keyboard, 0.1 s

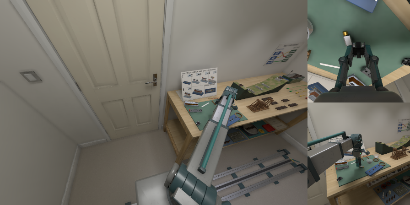R 552 692 590, -1 100 1, -61 0 -79, 26. Base. Camera 756, 0 70 72, 100 0 0

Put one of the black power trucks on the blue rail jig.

> d23 s6 i1 q10 x25
